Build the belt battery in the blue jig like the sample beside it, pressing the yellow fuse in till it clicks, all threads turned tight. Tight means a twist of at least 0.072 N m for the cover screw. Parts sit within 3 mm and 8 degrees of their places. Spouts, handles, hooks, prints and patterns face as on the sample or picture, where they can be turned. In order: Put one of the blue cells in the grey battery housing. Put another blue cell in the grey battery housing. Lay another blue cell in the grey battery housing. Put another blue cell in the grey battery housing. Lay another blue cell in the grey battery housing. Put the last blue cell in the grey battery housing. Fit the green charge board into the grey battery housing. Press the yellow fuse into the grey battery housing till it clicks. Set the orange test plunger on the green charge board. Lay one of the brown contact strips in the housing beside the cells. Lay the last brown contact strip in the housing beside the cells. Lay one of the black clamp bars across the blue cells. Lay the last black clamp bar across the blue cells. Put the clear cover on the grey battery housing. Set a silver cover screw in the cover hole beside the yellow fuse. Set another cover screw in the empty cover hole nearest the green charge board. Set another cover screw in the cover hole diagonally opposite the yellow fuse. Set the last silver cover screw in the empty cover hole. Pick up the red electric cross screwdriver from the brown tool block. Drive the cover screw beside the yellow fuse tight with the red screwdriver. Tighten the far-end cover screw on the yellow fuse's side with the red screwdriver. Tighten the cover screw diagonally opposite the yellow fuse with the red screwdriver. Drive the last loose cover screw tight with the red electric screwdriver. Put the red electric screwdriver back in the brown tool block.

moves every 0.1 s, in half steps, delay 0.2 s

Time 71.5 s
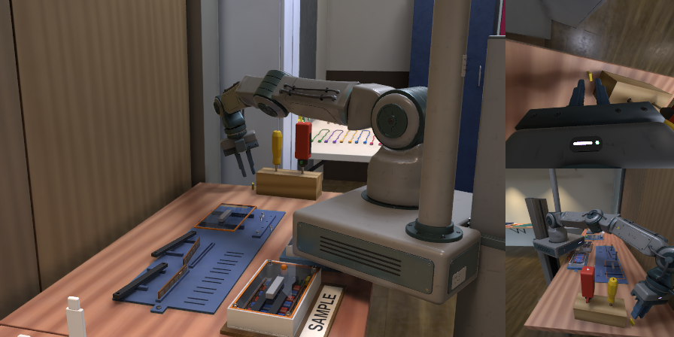C514 R500605666529596503595471507019e517534584

R513534501
R509524500
R503512499
hold
hold
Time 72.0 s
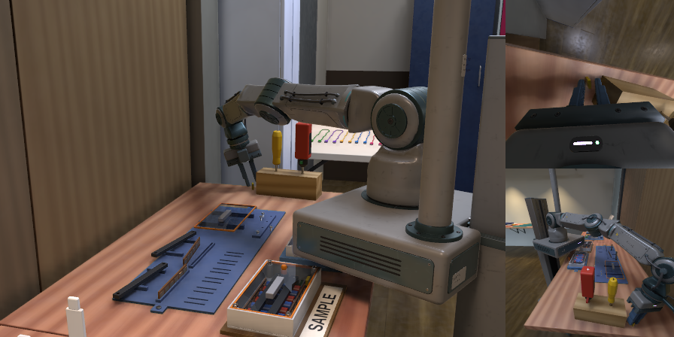C514 R503613666531595503595469508019e518538585

R500500500500500500481
hold
hold
hold
hold
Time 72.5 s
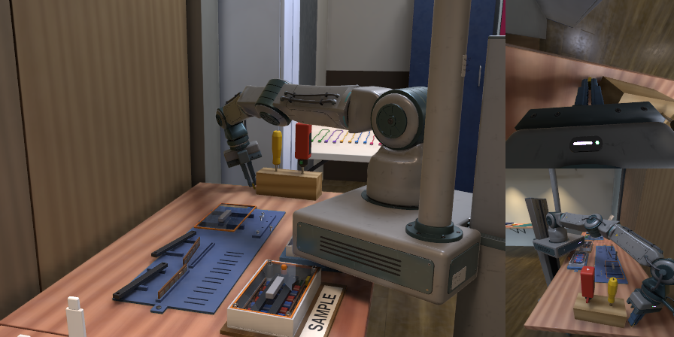C514 R503613666531595503595469508005e518538585

hold
R500486500
R500468500
R498442499
R501418498
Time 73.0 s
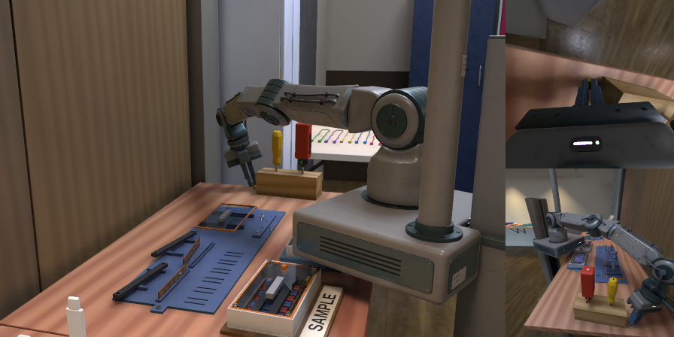C514 R503611666531595503595469508005e518536585

R504400498500502500500
R503392495502504501500e490436485
R508390491502508501500e491436476
R511392485502514504500
R519396479503518506500
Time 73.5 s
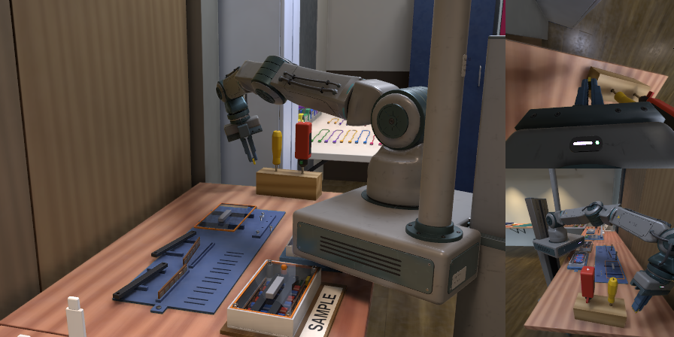C514 R504590665530595503595469506005e515523582

R528400470505522507500
R537412454507526508500
R548428444506528510500
R559452432506528510500e491414426
R568476424504528509500e493424423
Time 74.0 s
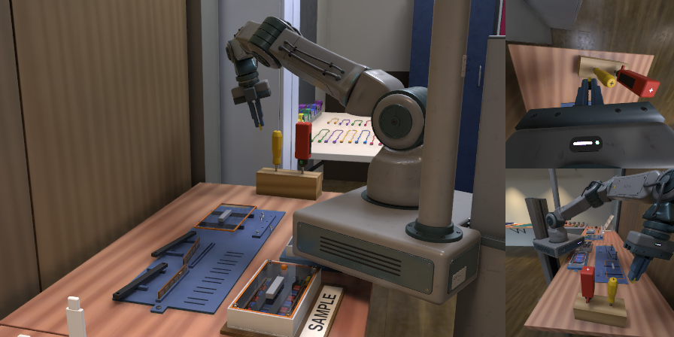C514 R510562658524597502596476487005e514499571

R571492416502524508500e502430428
R572498417502522505500e510436434
R574500418502520505500e514442439
R573502420502520505500e520446445
R573508420502522505500e524452449
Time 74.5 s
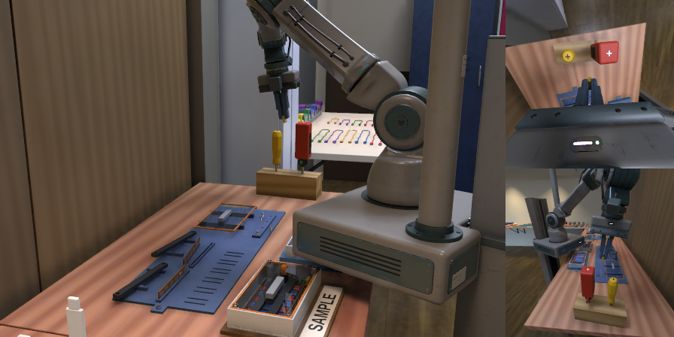C514 R530555635515599502591487461005e515475547

R572516421501524507500e526458458
R565536426501528510500e523470472
R557558436501530510500
R546578448500528509500
R534592460501524507500
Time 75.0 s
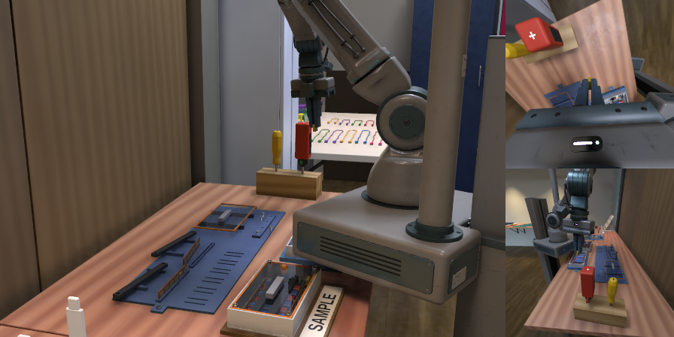C514 R547560616508600501582494443005e520465538

R523600472499520506500e494526547
R515602481500516504500e492538560
R509600489501510503500e493540561
R507590492501506503500e495540557
R502564497
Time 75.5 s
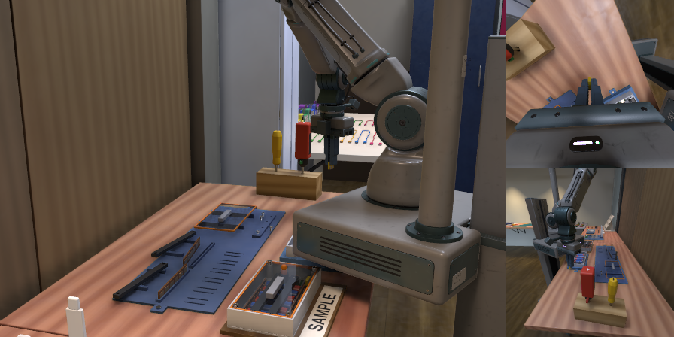C514 R556585606501600500568499427005e521470548

R501538498
R500516500
R500504500
hold
hold
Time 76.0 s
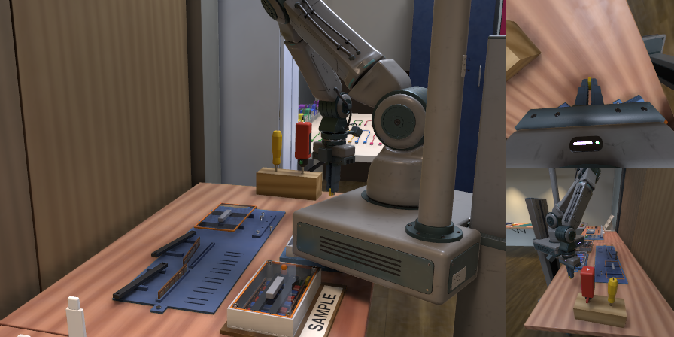C514 R556601605500600501567501425005e520477558

B499500503
B496500513
B491500528
R499500497 B487499543
B484499555
R498500499 B481499563
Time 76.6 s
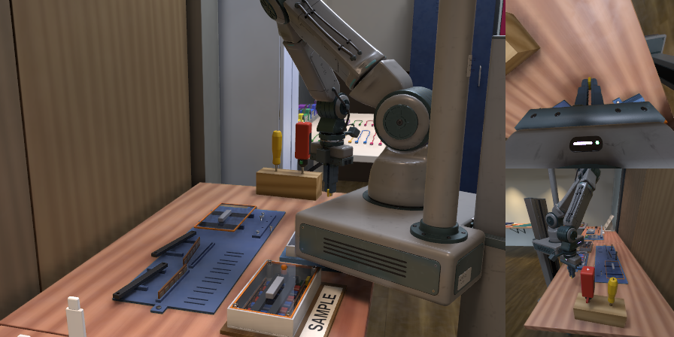C514 R554601603500600500569500428005e519477554

B479499569
B478498573
B478498574
B479498571
B480499564
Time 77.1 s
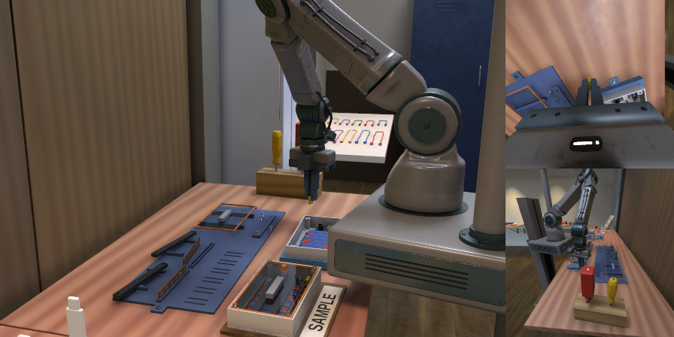C514 R538601585500600501585501447005e516477529

R500500500 B483499556
B486499546
B490499535
R501500502 B494499520
B496500507
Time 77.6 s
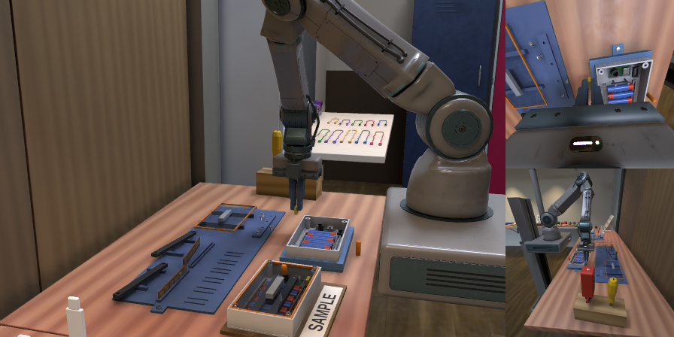C514 R527601563500600501595501469005e520477503

B488500500
B473500499
B458500499
B450500499
B451500498
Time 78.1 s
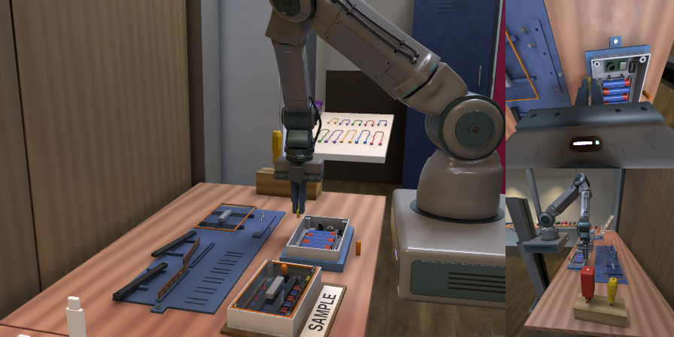C514 R531601560500600500596500471005e525477501

B460500499
R498500501 B475500499
hold
hold
hold
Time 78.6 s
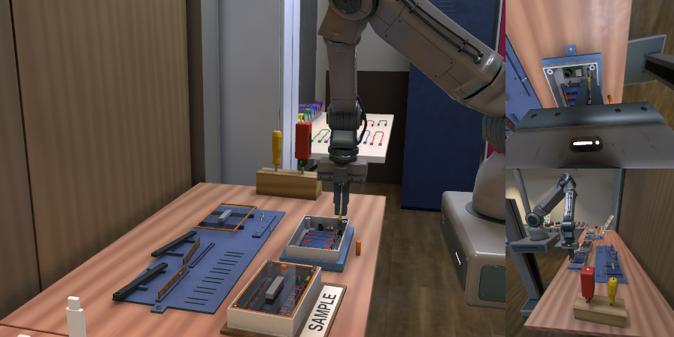C514 R554600555499600501596501471005e548477496

hold
hold
hold
R498506501500498500500 B500500500
R498512501
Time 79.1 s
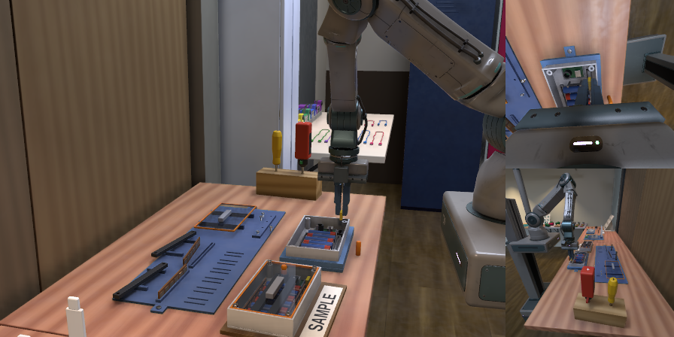C514 R554601556500600500596501471005e548477497

R498522501500498500500
R500530500
R500532500
R501526502
R500520500
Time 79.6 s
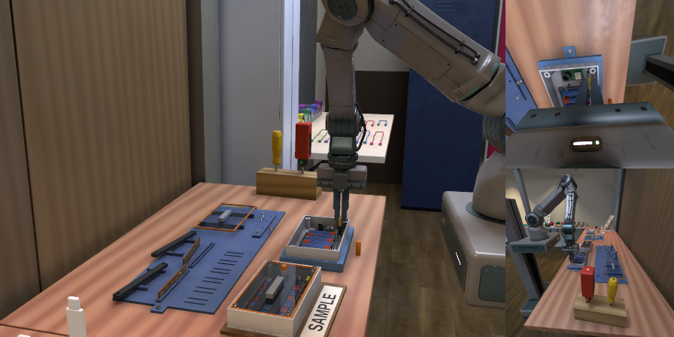C514 R553605556500600500596500472005e546479499

R500512500
R500508500
hold
hold
R500512500
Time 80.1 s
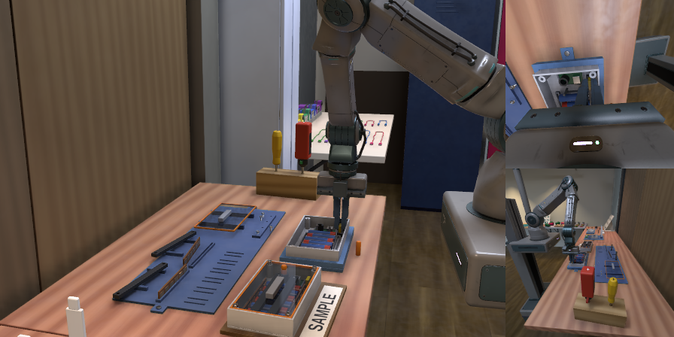C514 R553609556499600500596501472005e545482502

R500516500
R500520500
R500524500
R500524500
R500524500
R500526500
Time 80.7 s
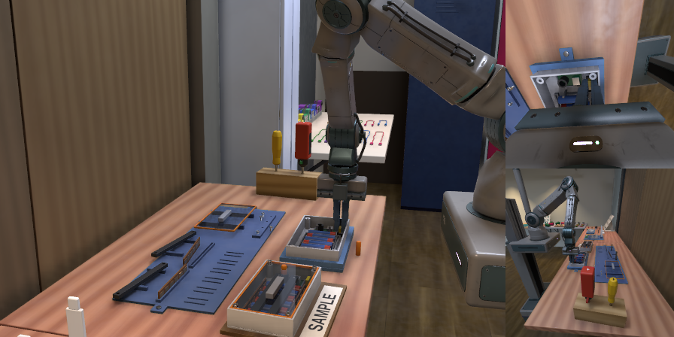C514 R553611556499600501596501472005e544483503

hold
hold
R500514500
R500504500499500498510
R500502500500500500505
R502502499500500500500
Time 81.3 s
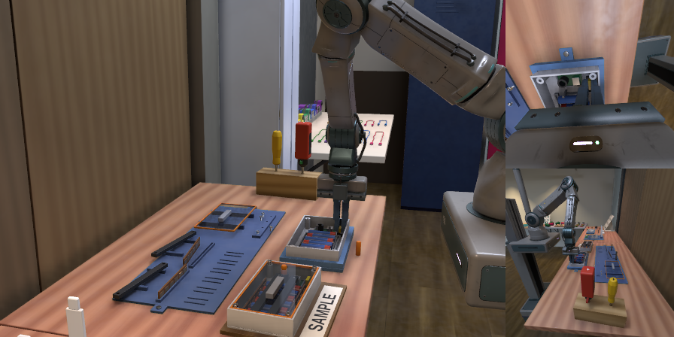C514 R553611556499600501596501472005e544483503

hold
R500500500
hold
hold
R500488500
R500474500e506486483
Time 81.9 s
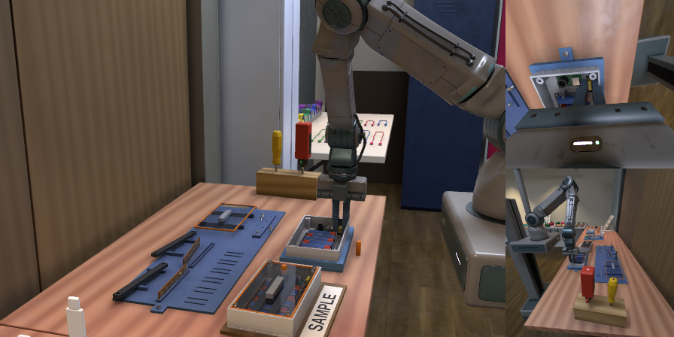C514 R553611556499600500596501472010e544483503

R501452497e515472469
R503436489e525458459
R510432465
R516444438500500500514
R521472418
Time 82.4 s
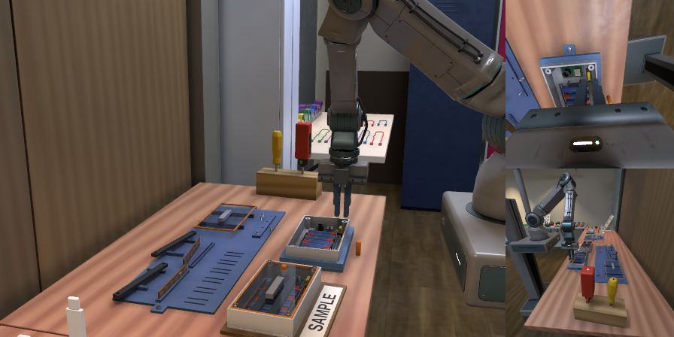C514 R554599554499600501596501472010e548477497

R522502412
R517532429e503496476
R512548452
R507546476499500498500
R504532491
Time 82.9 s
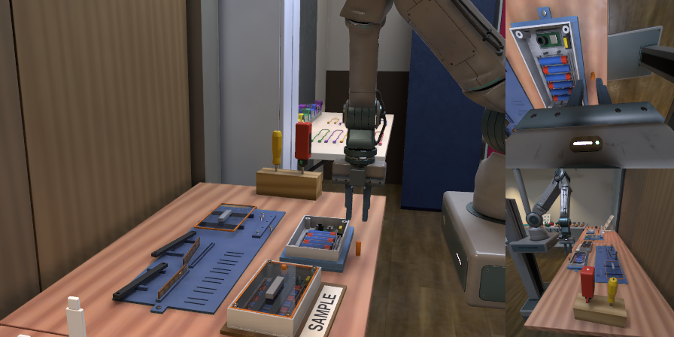C514 R559600533499600501596501472024e555468484

R503516496
hold
hold
hold
R498506501
R499514503
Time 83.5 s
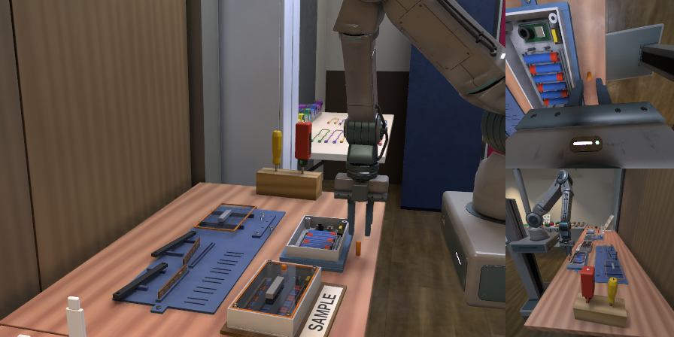C514 R559604532500600500596501472024e552470486

R499522503
R498528501
R500526500
R500518500
R500508500
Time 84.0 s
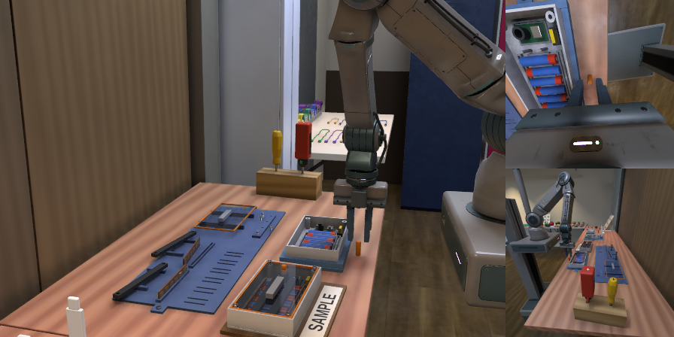C514 R559610532500600500596501472024e548475490

hold
hold
R500500500500500500476
hold
hold
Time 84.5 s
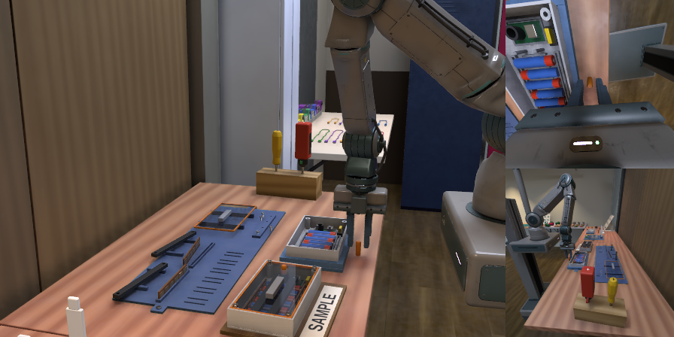C514 R559611532499600500596501472023e548476490

hold
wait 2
R500488500
R499472503
R496448509
R487434518
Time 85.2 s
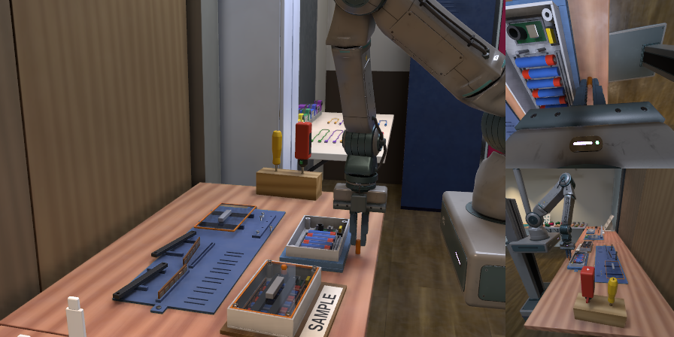C514 R559609532500600500596501472010e548475490

R473438542
R460454568e494506494
R451476584e472528516
R448494588e462540535
R452510582e462544544
